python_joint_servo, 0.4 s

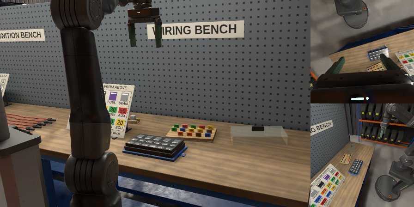R joints -26 10 56 0 114 26, 425 104 552, 0 0 -100, 0 100 0, 110. Torso joints 541. Base. Camera -428 -680 659, 72 64 -27, 65 -76 -6
arm.servo_j([-0.451, 0.175, 0.976, 0.000, 1.991, 0.451])
arm.gripper.move(0.110)
torso.move(0.541)
base.move(0.000, 0.000, 0.000)

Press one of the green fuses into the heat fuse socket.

base.move(0.099, 0.069, 0.099)
